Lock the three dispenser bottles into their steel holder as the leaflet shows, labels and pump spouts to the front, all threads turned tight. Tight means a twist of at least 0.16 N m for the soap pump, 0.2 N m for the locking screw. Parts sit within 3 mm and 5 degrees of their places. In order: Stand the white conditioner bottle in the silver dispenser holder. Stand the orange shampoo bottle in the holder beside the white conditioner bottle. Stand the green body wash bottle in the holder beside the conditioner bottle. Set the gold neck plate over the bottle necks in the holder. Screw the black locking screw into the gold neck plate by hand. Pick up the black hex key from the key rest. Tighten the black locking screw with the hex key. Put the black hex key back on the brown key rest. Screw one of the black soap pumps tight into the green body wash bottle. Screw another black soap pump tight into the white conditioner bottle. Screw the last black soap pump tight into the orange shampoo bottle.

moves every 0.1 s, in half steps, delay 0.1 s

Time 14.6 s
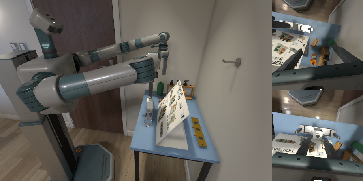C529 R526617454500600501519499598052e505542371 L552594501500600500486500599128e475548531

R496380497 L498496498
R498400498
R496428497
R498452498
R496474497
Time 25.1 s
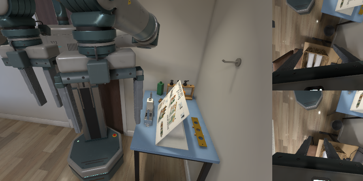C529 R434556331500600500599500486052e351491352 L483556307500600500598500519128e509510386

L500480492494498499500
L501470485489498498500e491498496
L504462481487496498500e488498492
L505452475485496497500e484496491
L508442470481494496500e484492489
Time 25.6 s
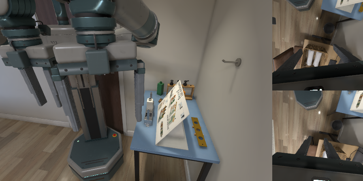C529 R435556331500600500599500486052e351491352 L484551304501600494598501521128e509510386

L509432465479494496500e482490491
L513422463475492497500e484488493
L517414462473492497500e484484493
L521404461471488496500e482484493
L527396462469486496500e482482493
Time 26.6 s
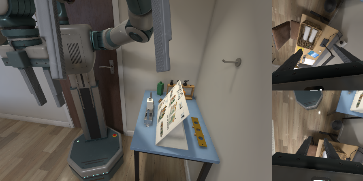C529 R435556331500600500599500486052e351491352 L496513289508590458593508536128e505503385

L563372489466474503500e483476497
L571374498466472505500e483476497
L578378505468470504500e481476498
L584386514469468506500e483476495
L590394521471466510500e484476499
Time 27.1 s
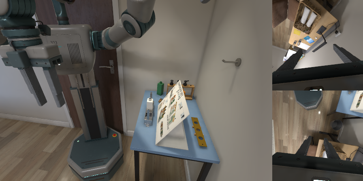C529 R435556331500600500599500486052e351491352 L510488287515579441584521549128e502498385

L593408528474464511500e483478497
L595420534478464513500e484474499
L596434540482464514500e482476502
L597450544485464515500e484476499
L593466547489464516500e484478501
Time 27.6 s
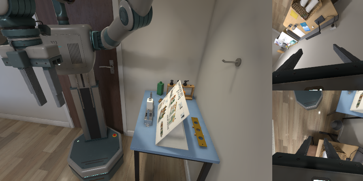C529 R435556330500600500599500486052e351491352 L530470293523570433568538563128e499493385

L589484547491464518500e487480498
L583498547496466519500e486478501
L577512546500468520500e484480503
L568526545504470520500e484480501
L558536543506472521500e486482501
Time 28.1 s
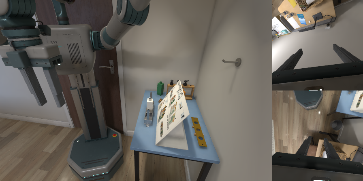C529 R435556331500600500599500486052e351491352 L548469302528571436545549575128e497489385

L545546542508474521500e487484498
L536554538512478520500e486482501
L525560534514480520500e486484501
L516562529518484519500e487482505
L508564529518486517500e490484500
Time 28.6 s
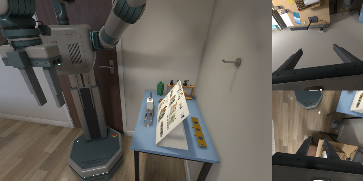C529 R435556331500600500599500486052e351491352 L558480309526580446524549584128e494486385

L499564527520488516500e490486502
L490564522521490514500e490490502
L484562520521494512500e492488502
L479558516521496512500e493490504
L475554515520498510500e495490503
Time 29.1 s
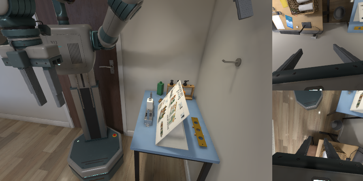C529 R435556330500600500599500486052e351491352 L558493313520589459513539591128e491484385

L472550514520498508500e496490503
L470546514520500506500e496494503
L467542511518502507500e496494503
L467536511517504505500e498494502
L467532509515504505500e500496502
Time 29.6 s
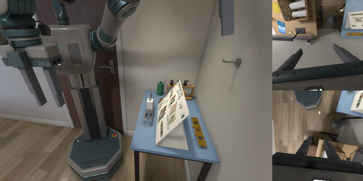C529 R434556330500600500599500486052e351491352 L553504315514595471511528596128e488482384

L467528509515504503500e500498502
L469524506513504502500e502496500
L471520506511504502500e502500502
L475516505511504502500e505502503
L477514507508504500500e506500501
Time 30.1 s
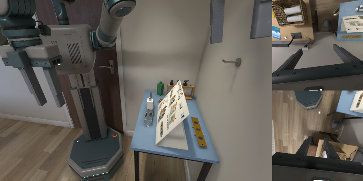C529 R434556330500600500599500486052e351491352 L547509315511597480513519597128e485481384

L481510506508504500500e507502505
L483508506e507502503
L485504505504502499500e509502502
L487504507e508502500
L491502506502500500500e511504502
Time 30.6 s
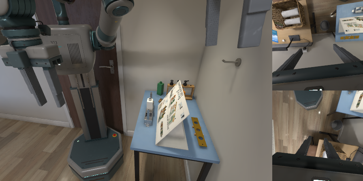C529 R435556331500600500599500486052e351491352 L545511315511598484515514598128e484480384

hold
hold
hold
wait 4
L493498507
hold
